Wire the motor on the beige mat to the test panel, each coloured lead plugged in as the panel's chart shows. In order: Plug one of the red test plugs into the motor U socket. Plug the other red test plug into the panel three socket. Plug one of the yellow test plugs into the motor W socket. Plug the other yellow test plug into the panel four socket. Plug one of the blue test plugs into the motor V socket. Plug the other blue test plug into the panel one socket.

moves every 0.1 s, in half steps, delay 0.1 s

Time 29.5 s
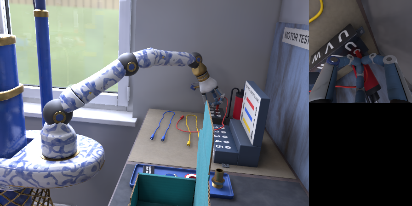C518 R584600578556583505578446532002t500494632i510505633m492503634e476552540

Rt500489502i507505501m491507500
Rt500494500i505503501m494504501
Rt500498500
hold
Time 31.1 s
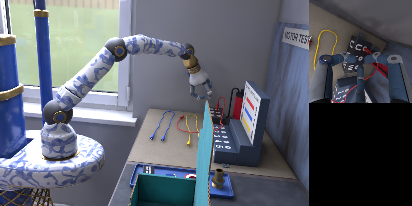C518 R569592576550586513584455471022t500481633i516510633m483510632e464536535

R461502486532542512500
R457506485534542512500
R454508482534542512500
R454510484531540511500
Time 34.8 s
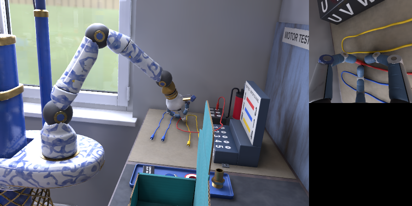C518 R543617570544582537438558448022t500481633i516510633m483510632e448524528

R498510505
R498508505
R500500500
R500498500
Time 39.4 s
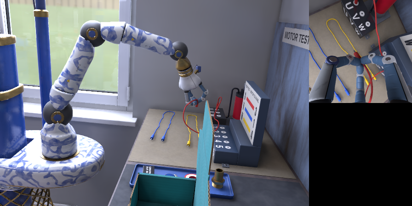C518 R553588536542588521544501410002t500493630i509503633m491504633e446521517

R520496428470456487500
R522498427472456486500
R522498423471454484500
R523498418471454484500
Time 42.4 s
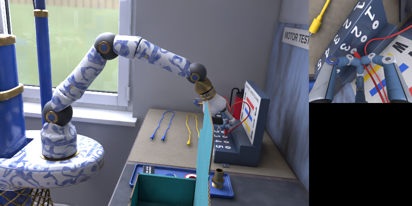C518 R575598497557582508582443508002t500493630i509504633m491504633e461530504

Ri490496494m509496494
Rt500503498i490496493m510496493
hold
Rm510495493
R500510500
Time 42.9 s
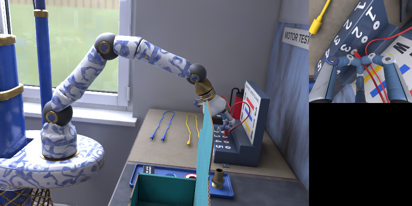C518 R575599497557582508582443508001t500493630i509504633m491504633e461530504

R500518500
R500522500
R500528500
R502530499498500501500
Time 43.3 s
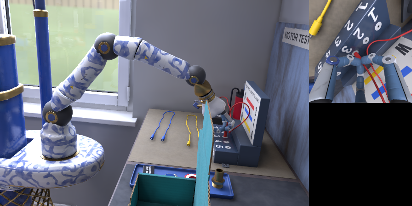C518 R575601497557582508581443509002t500494630i509504633m491504633e462530503

R502532499
R503532501t500501501i491496496m508495496
R504530501501500504500t500499502i493496498m506496498
R504522501
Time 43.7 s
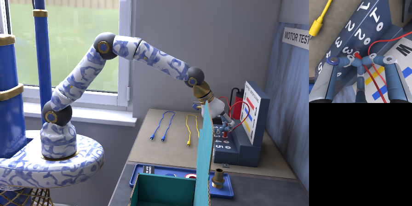C518 R575601497558581507581442509002t500495629i510506632m491506632e461530504

R504512501
R504504501
R504496501
hold
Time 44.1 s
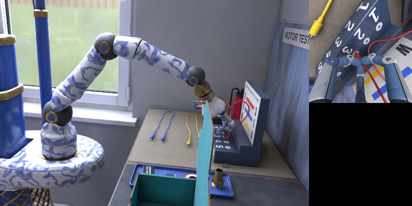C518 R575601497557582507581443509002t500494630i509504633m491505633e461530503

R502498499t500502499i492497495m507497495
Rm508497495
Rt500503498i491497494m509496494
Rt500502499i493498495m507497495
Rt500499500i496500497m504499497
Rt500493501i502504498m497503498
Rt500489502i507506499m493506499
Rt500489502i508507500m492506500
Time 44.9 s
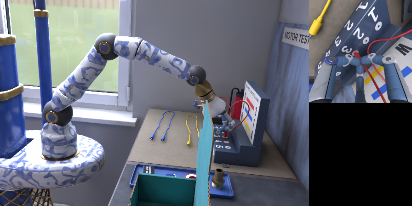C518 R575600497557582507582443509006t500489631i510504632m490504632e462530504

hold
Rt500498500i503502501
R500500500
R498498501
R485492499
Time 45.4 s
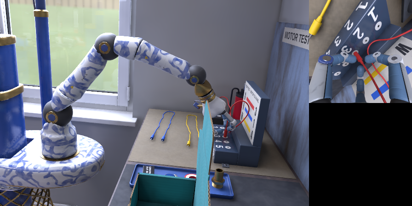C518 R575600497557582507582443509023t500481633i517510633m483510633e462530504

R469484496498498501500
R460476495492490507500
R458470495484480516500
R463472498478470522500
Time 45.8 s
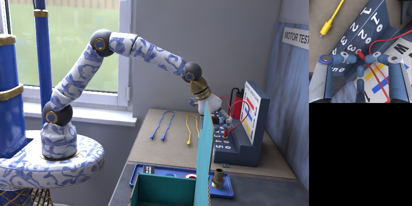C518 R570597496555583507582445513023t500481633i517510633m483510633e457527504

R468478500473464526500
R472486505469462527500
R472494512470462529500
R469500521470462529500
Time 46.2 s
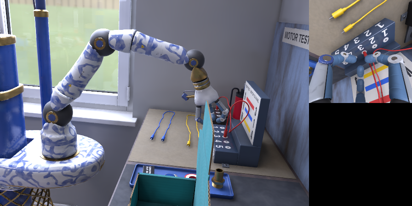C518 R562593496539592502584464542023t500481633i517510633m483510633e457527505

R465508529470462529500
R460514539469462527500
R460520543469462527500
R461524545470462529500
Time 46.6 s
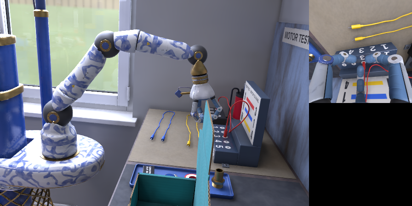C518 R555594501522597491575489566023t500481633i517510633m483510633e460529510

R463526540470464529500
R467528534469464527500
R473526526471462527500
R482526517472462529500
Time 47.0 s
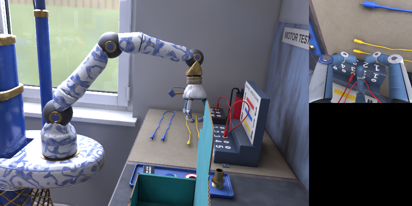C518 R546600510506595470549523584023t500481633i517510633m483510633e462530517

R490528508469462527500
R495536498469462527500
R497540491473466526500
R499542485482478517500
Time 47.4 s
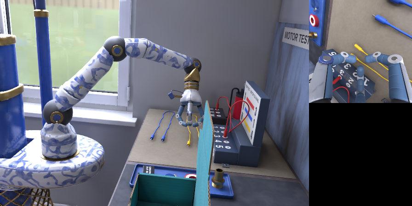C518 R543606511498587450517549585023t500481633i517510633m483510633e467535523

R499536485492490507500
R499520490
hold
hold
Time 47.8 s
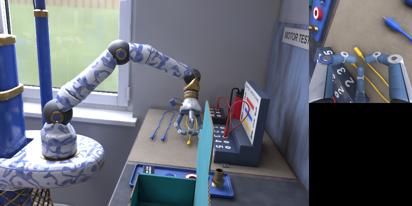C518 R543613508497582443503557582023t500481633i517510633m483510633e469538525

R500500500
hold
R499504496
R497506492500498500500
R499506490500496500500
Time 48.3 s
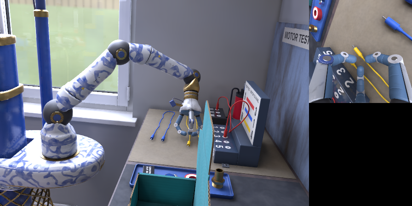C518 R543614508497582443504557582023t500481633i517510633m483510633e469538525

R499506492499496498500
R497506492499496498500
R497506492500496500500
R499506490
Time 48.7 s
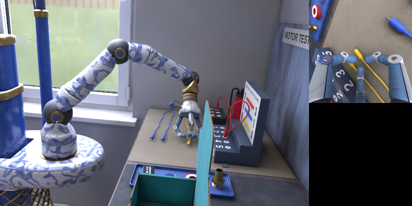C518 R542615506499582443502557582023t500481633i517510633m483510633e468537524

R499508492500496500500
R497508492
R497508492500498500500
R502508493500498500500
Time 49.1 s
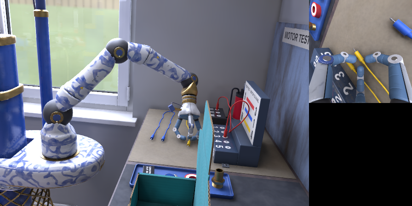C518 R542617505501582443500557582023t500481633i517510633m483510633e468536523

R505508496
R505510496
R503510497
R500500500i499500500
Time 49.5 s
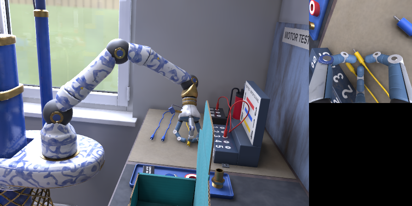C518 R543618504501582443499557582023t500481633i517510633m483509632e469537523

R499498498m500501501
hold
hold
hold
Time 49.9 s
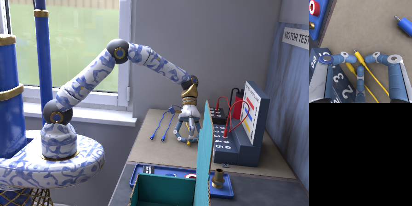C518 R543618503501582443499557582023t500481633i517510633m483510633e468536523

R500500500
Rt500502500i498499500m502499500
R502502499t500505500i496497500m505497500
R499504498i496497500
Rt500504500i496497500m505497500
